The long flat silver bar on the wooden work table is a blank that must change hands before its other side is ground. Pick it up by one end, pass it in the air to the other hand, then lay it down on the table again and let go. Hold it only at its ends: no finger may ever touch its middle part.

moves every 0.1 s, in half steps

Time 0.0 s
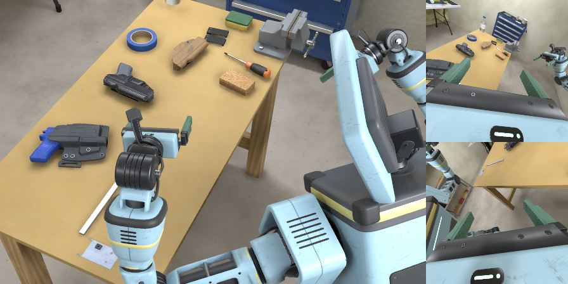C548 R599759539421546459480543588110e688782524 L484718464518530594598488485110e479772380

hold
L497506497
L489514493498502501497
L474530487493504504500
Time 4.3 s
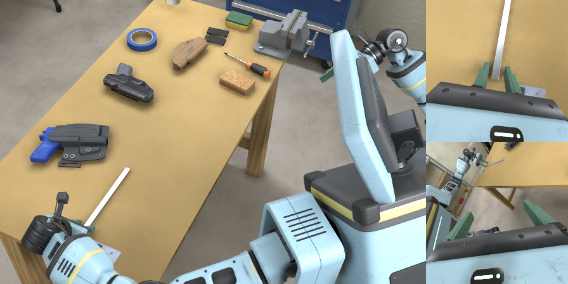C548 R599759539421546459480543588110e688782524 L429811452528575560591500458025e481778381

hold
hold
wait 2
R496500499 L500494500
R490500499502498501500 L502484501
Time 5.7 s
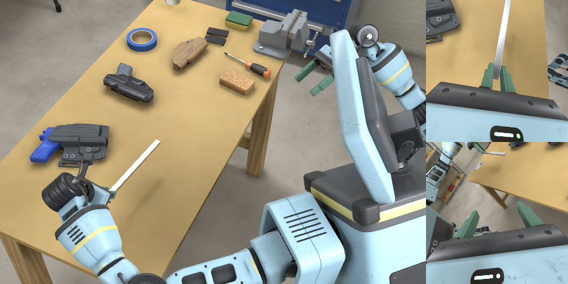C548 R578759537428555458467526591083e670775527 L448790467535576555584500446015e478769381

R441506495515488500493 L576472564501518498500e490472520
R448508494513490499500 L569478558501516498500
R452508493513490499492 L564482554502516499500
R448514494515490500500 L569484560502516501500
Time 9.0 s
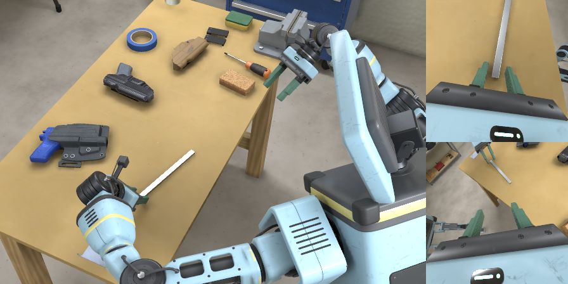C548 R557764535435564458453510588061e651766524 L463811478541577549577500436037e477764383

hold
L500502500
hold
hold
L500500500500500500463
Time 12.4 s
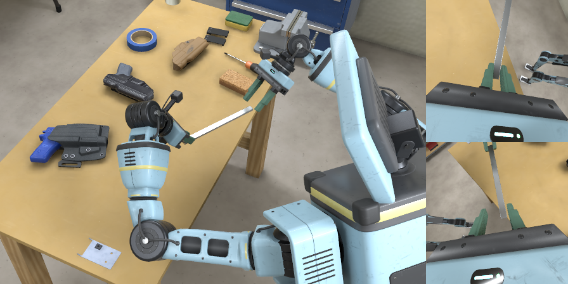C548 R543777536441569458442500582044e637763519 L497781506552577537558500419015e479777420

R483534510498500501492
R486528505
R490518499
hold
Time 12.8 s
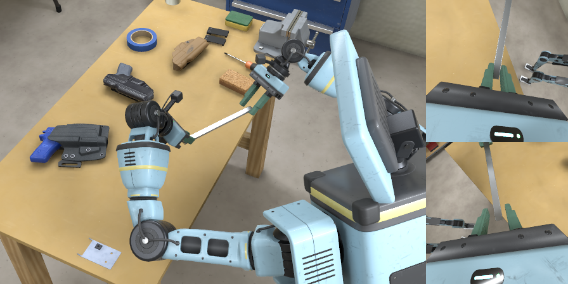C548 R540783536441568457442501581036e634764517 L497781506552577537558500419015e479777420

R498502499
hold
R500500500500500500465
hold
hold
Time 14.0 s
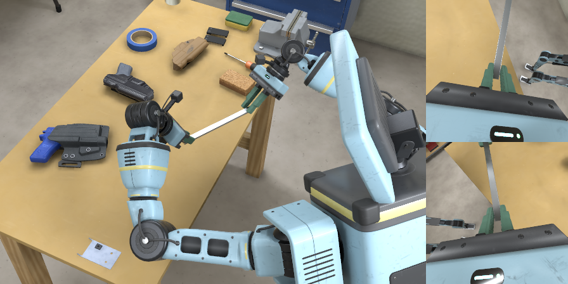C548 R540783536441568457442501582015e634764517 L497781506552577537558500419015e479777420

hold
hold
hold
hold
L497496497
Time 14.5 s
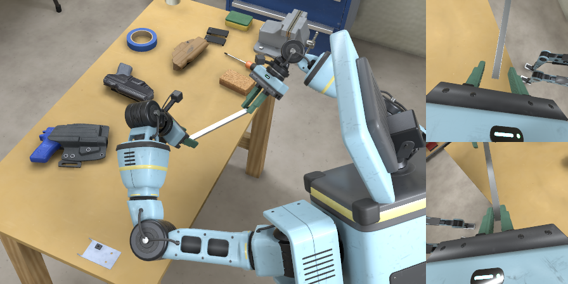C548 R540783537441569457442501582015e633764517 L497781506552577536558500418051e479777420

L489486493
R494502498500502500500 L477472484
R486510498500508500500 L465458474
R474526497500516500500 L455450467
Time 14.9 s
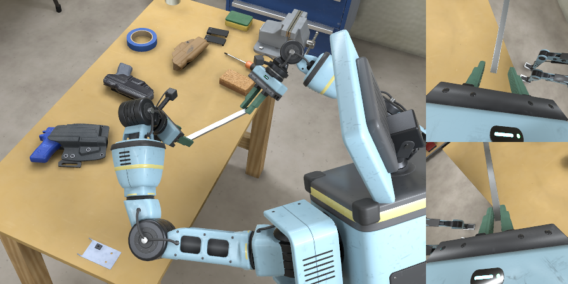C548 R539784536440569459444501583015e633765516 L493776503552577537558500418051e478774419

R461544498502524501500 L450448464
R453558498502532499500 L452454464e491464481
R451564497501534498500 L457464468e490460477
R459566497500534500500 L467476477e493468480
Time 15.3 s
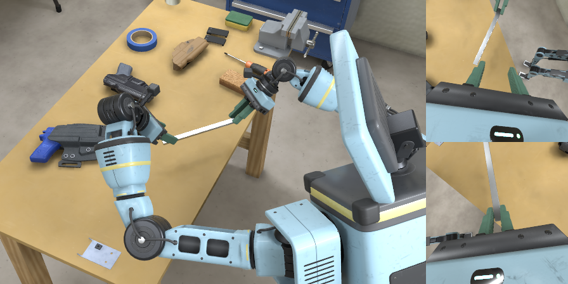C548 R530795536434570473463501593015e632772515 L483766496552577537558500418051e476767416

R469566500502532501500 L479486486e497480489
R479560503502526501500 L489492493e498486493
R487550503500516500500 Le499494496
R494536500500508500500
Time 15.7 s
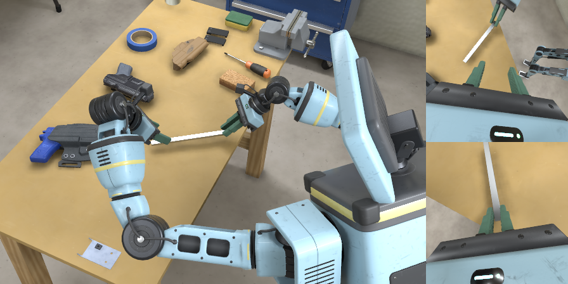C548 R525808536431571487481500598015e632779512 L479764494552577537558500418051e476763414

R498522501
R500514500
R500512500
R500510500
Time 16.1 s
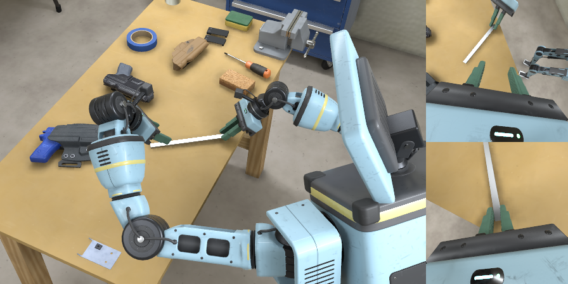C548 R524812536430571488482500598015e632781512 L480764494552577537558500418051e476763414

R502508501
R502506501
hold
hold
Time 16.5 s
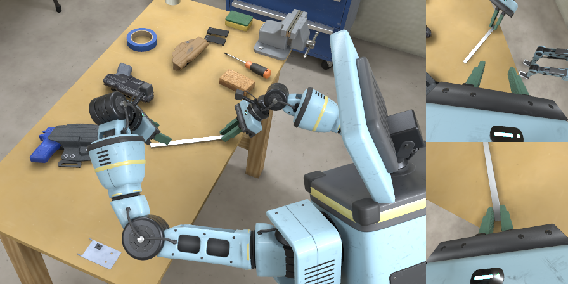C548 R524813536430570488482500598015e633782512 L480764494552577537558500418051e476763414

hold
R500500500501500498526
hold
hold
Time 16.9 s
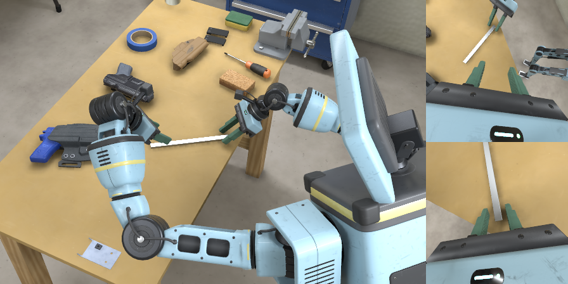C548 R524813536430571488482500598041e632782512 L480764494552577537558500418051e476763414

hold
R502494501
R504486501
R515468500
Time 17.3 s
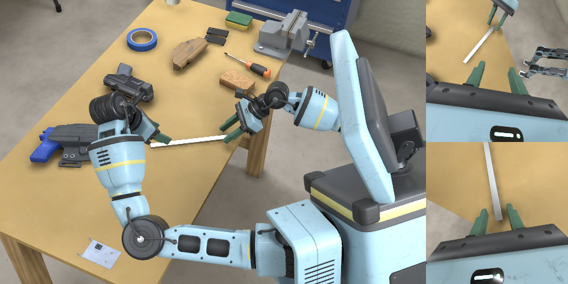C548 R525812536430571488482500598041e633781512 L480764494552577537558500418051e476763414

R525450498
R538436498
R550428493
R552434491
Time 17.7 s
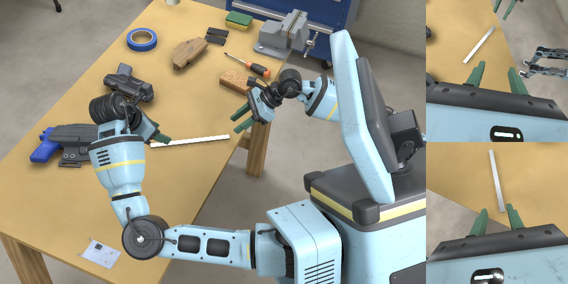C548 R534797535430571488483499598041e641779518 L480764494552577537558500418051e476763414

R546446490
R536462491e527498514
R522476494e517502507
R513488497
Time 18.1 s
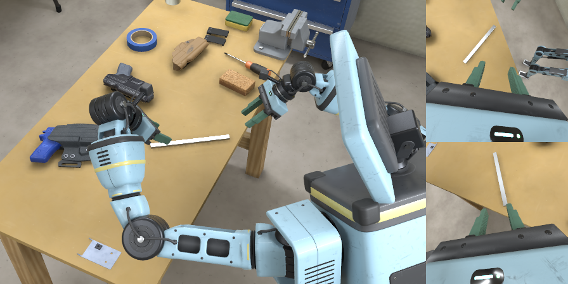C548 R540790533431571488483500598041e648778521 L480764494552577537558500418051e476764414

hold
hold
hold
hold
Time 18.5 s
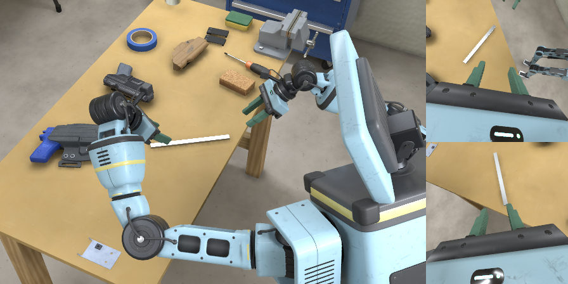C548 R541789533431571488483500598041e648778521 L480764494552577537558500418051e476764414

hold
hold
hold
hold
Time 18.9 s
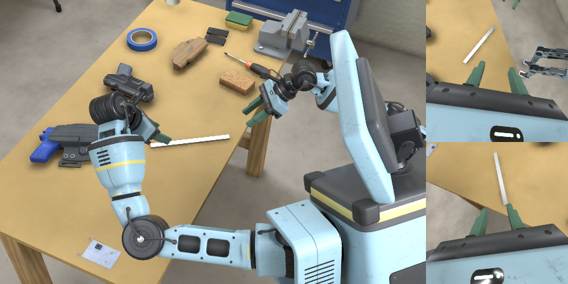C548 R541789533431571488482500598041e648778521 L480764494552577537558500418051e476764414

done
